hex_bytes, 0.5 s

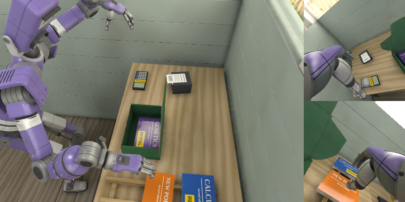R -41 813 384, 44 90 -4, 89 -44 -9, 52, tips 15 14 124, 21 80 125, 4 81 125, -12 81 122. L -164 564 998, 0 100 0, -99 0 -13, 96, tips 15 12 123, 21 -106 124, 4 -106 125, -13 -107 122. Base. Camera 984, -1 74 68, 100 1 0

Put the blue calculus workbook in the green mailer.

6AFB68C2F6AB80B7F0759800800800800800800800800800800800800800800800800800800000800800800800800800800800800800800800800800800
